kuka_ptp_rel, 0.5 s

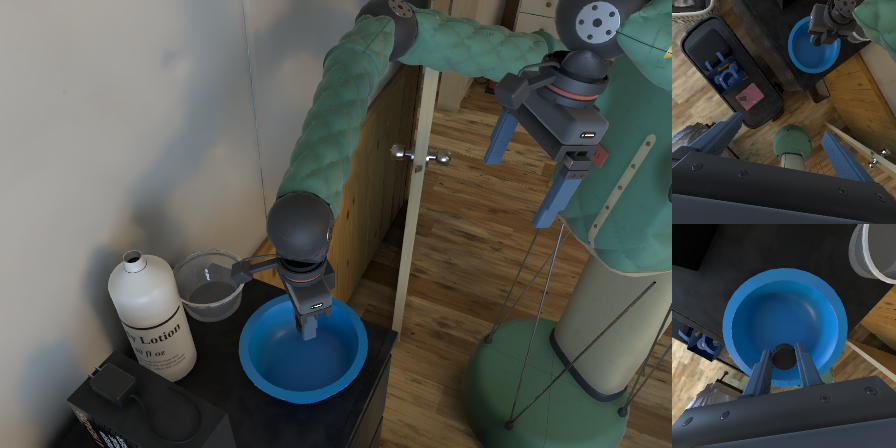R joints 113 3 -110 66 118 -82 55, 884 170 1141, 1 0 -100, 4 -100 0, 31. L joints 152 50 -118 108 123 -92 46, 637 268 1428, 19 -2 -98, -8 -100 0, 110. Torso joints 654. Camera 1022 675 1855, -25 -68 -69, -94 34 1

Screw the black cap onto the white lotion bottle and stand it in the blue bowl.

R: PTP_REL {A1 3.82, A2 -1.07, A3 4.61, A4 -6.14, A5 1.63, A6 -8.28, A7 -19.51}
R: GRIP(0.4)
L: PTP_REL {A1 -7.51, A2 0.03, A3 -0.34, A4 2.08, A5 -17.56, A6 21.20, A7 -3.48}
SET_torso({t1 -0.8})
